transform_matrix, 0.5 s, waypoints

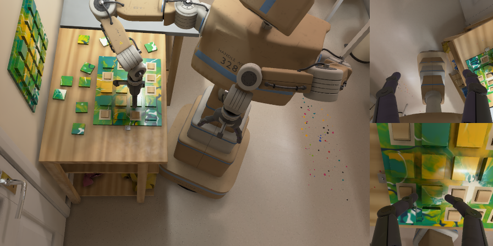R 229 -387 45, 1 0 -100, -90 -43 -1, 56, tips 0 -36 146, 0 36 146. L 346 -3 295, 0 0 -100, 0 -100 0, 126, tips 0 75 146, 0 -74 147. Base. Camera 892 -63 1328, -45 -6 -89, -38 92 14
right matrix: 0.425 -0.905 0.005 0.229 -0.905 -0.425 0.004 -0.387 -0.001 -0.006 -1.000 0.045; gripper: 0.056; thumb: 0.000 -0.036 0.146; index: 0.000 0.036 0.146
left matrix: 1.000 0.000 -0.002 0.346 0.000 -1.000 0.002 -0.003 -0.002 -0.002 -1.000 0.295; gripper: 0.126; thumb: 0.000 0.075 0.146; index: 0.000 -0.074 0.147
base: 0.000 0.000 0.000

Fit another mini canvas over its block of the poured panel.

right matrix: 0.425 -0.905 0.003 0.288 -0.905 -0.425 0.003 -0.481 -0.001 -0.004 -1.000 0.057; gripper: 0.055
left matrix: 1.000 0.000 -0.002 0.347 0.000 -1.000 0.002 -0.002 -0.002 -0.002 -1.000 0.295
base: -0.001 0.000 0.000
